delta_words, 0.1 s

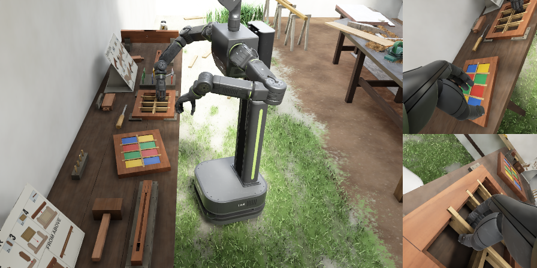R -221 1055 1988, -4 100 2, 14 2 -99, 14, tips 12 24 105, 17 51 106, 3 50 105, -11 49 102, -23 46 92. L -50 808 1396, 0 100 0, 87 0 -49, 39, tips 13 -14 105, 17 -65 106, 3 -65 105, -11 -66 102, -23 -68 92. Base. Camera 1076, 1 55 83, 100 -2 0

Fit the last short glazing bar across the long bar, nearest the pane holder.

R down 5 near 1 close 14t499509497i500494498m500497499r500499499l500501500 L right 0 open 1t500500500m500500500r500500500l500500500 B500500500
